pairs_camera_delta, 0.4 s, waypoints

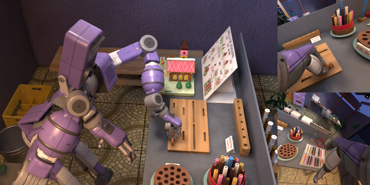R -74 192 1122, 3 75 67, 92 24 -31, 96, tips 15 -12 123, 21 106 124, 4 106 125, -13 107 122. L 175 226 1722, 0 89 45, -99 -5 10, 0, tips 15 -36 124, 16 -54 125, 7 -43 72, -10 -40 64. Base. Camera 2171, -3 -75 -66

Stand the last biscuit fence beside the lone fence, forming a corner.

R: position x=+0 y=+0 z=+0 rotation rx=+0.0 ry=+0.0 rz=-0.1 thumb thumb_x=+0 thumb_y=+0 thumb_z=+0 | L: position x=+20 y=-43 z=+1 rotation rx=+0.2 ry=+0.1 rz=-0.2 thumb thumb_x=+1 thumb_y=-11 thumb_z=-4 index index_x=+2 index_y=+11 index_z=-5 middle middle_x=+0 middle_y=+0 middle_z=-5 ring ring_x=+0 ring_y=+0 ring_z=-4 | base forward=+0 left=+0 turn_left=+0.0
